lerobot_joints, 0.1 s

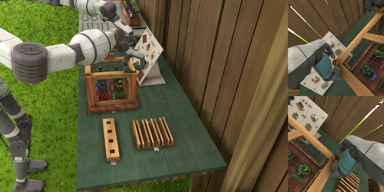R joints 81 45 -83 92 54 -56 41, 789 -186 248, -1 -1 -100, 97 23 -1, 21, tips 24 29 133, 25 87 135, 9 55 93. L joints 75 44 -73 90 59 -56 25, 789 174 249, -1 -1 -100, -92 39 0, 21, tips 24 -29 133, 25 -87 135, 9 -54 92. Torso joints 564. Base. Camera 576 -1374 939, 18 80 -58, 98 -20 3
{"right_j1.pos": 80.7, "right_j2.pos": 45.2, "right_j3.pos": -82.6, "right_j4.pos": 92.1, "right_j5.pos": 54.2, "right_j6.pos": -56.4, "right_j7.pos": 41.5, "right_grip.pos": 18, "right_thumb_x.pos": 23.9, "right_thumb_y.pos": 29.0, "right_thumb_z.pos": 133.1, "right_index_x.pos": 25.3, "right_index_y.pos": 86.8, "right_index_z.pos": 135.1, "right_middle_x.pos": 8.7, "right_middle_y.pos": 54.6, "right_middle_z.pos": 92.6, "left_j1.pos": 74.8, "left_j2.pos": 44.1, "left_j3.pos": -73.5, "left_j4.pos": 90.3, "left_j5.pos": 59.3, "left_j6.pos": -55.9, "left_j7.pos": 25.4, "left_grip.pos": 18, "left_thumb_x.pos": 23.9, "left_thumb_y.pos": -29.0, "left_thumb_z.pos": 133.3, "left_index_x.pos": 25.1, "left_index_y.pos": -87.4, "left_index_z.pos": 135.0, "left_middle_x.pos": 8.9, "left_middle_y.pos": -54.1, "left_middle_z.pos": 92.3, "t1.pos": 564.0, "forward.pos": 0.0, "left.pos": 0.0, "turn_left.pos": 0.0}

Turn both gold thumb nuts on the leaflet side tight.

{"right_j1.pos": 80.6, "right_j2.pos": 45.8, "right_j3.pos": -82.3, "right_j4.pos": 89.8, "right_j5.pos": 62.9, "right_j6.pos": -51.0, "right_j7.pos": 26.9, "right_grip.pos": 18, "right_thumb_x.pos": 24.0, "right_thumb_y.pos": 28.8, "right_thumb_z.pos": 133.0, "right_index_x.pos": 25.3, "right_index_y.pos": 86.9, "right_index_z.pos": 135.0, "right_middle_x.pos": 8.7, "right_middle_y.pos": 54.6, "right_middle_z.pos": 92.7, "left_j1.pos": 73.7, "left_j2.pos": 43.2, "left_j3.pos": -72.8, "left_j4.pos": 93.1, "left_j5.pos": 47.8, "left_j6.pos": -62.7, "left_j7.pos": 44.7, "left_grip.pos": 18, "left_thumb_x.pos": 24.1, "left_thumb_y.pos": -29.7, "left_thumb_z.pos": 133.2, "left_index_x.pos": 25.0, "left_index_y.pos": -87.4, "left_index_z.pos": 134.9, "left_middle_x.pos": 8.9, "left_middle_y.pos": -54.2, "left_middle_z.pos": 92.5, "t1.pos": 564.1, "forward.pos": 0.0, "left.pos": 0.0, "turn_left.pos": 0.0}
